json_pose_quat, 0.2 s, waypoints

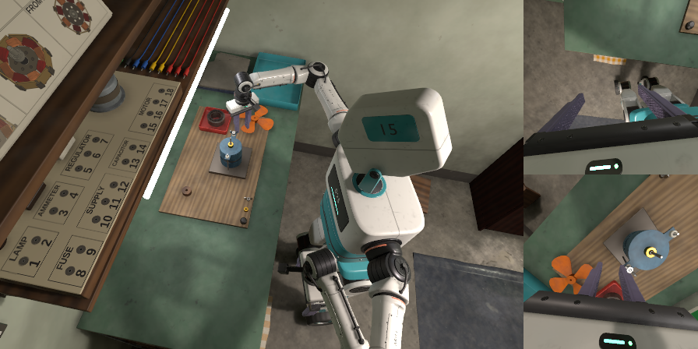R 415 -489 997, 1 0 -100, 90 44 0, 40. L 273 240 1080, 0 0 -100, 0 -100 0, 128. Base. Camera 484 462 2103, -10 -53 -84, -99 9 6
{"right": {"position": [0.415, -0.489, 0.997], "rotation": [0.004, 0.531, 0.847, 0.000], "gripper": 0.040}, "left": {"position": [0.273, 0.240, 1.080], "rotation": [0.000, -1.000, -0.001, 0.000], "gripper": 0.128}, "base": [0.000, 0.000, 0.000]}

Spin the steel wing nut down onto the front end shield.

{"right": {"position": [0.409, -0.469, 0.997], "rotation": [0.000, 0.530, 0.848, -0.001]}, "left": {"position": [0.272, 0.240, 1.080]}}
